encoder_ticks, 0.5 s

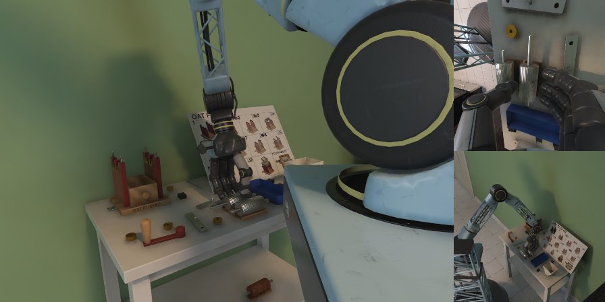R joints 48 44 -24 107 16 48 -30, 271 -524 853, -17 22 -96, 61 -74 -28, 45, tips 0 -35 175, 30 33 178, 0 33 178, -30 33 178. Torso joints 506. Base. Camera 216 295 1155, 9 -97 -22, -100 -9 -4
2589,2553,1772,3267,2235,2599,1706,45,0,-35,175,30,33,178,0,33,178,-30,33,178,506,0,0,2048

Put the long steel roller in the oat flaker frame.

2593,2563,1778,3273,2240,2583,1703,45,0,-35,175,30,33,178,0,32,178,-30,33,178,506,0,0,2048
